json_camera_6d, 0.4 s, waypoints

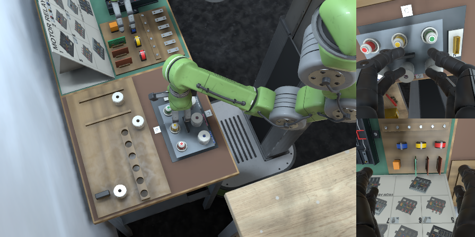R -185 -354 1276, -1 37 93, 33 88 -35, 126, tips 18 -74 147, 18 74 147, -18 74 147, -18 -74 147. L 3 -28 1257, -1 37 93, -14 -92 36, 33, tips 19 25 147, 18 -24 147, -18 -24 147, -18 25 147. Base. Camera 1261, 1 -37 -93
{"right": {"position": [-0.185, -0.354, 1.276], "rotation": [0.944, -0.302, 0.134, 0.330, 0.878, -0.347], "gripper": 0.126, "thumb": [0.018, -0.074, 0.147], "index": [0.018, 0.074, 0.147], "middle": [-0.018, 0.074, 0.147], "ring": [-0.018, -0.074, 0.147]}, "left": {"position": [0.003, -0.028, 1.257], "rotation": [-0.990, 0.123, -0.063, -0.138, -0.921, 0.364], "gripper": 0.033, "thumb": [0.019, 0.025, 0.147], "index": [0.018, -0.024, 0.147], "middle": [-0.018, -0.024, 0.147], "ring": [-0.018, 0.025, 0.147]}, "base": [0.000, 0.000, 0.000]}

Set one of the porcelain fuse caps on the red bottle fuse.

{"right": {"position": [-0.186, -0.354, 1.276], "rotation": [0.944, -0.302, 0.133, 0.330, 0.878, -0.347], "gripper": 0.126, "thumb": [0.018, -0.074, 0.147], "index": [0.018, 0.074, 0.147], "middle": [-0.018, 0.074, 0.147], "ring": [-0.018, -0.074, 0.147]}, "left": {"position": [-0.054, 0.042, 1.228], "rotation": [-0.557, 0.767, -0.318, -0.830, -0.518, 0.206], "gripper": 0.033, "thumb": [0.019, 0.026, 0.147], "index": [0.018, -0.025, 0.147], "middle": [-0.018, -0.025, 0.147], "ring": [-0.018, 0.025, 0.147]}, "base": [0.000, 0.000, 0.000]}
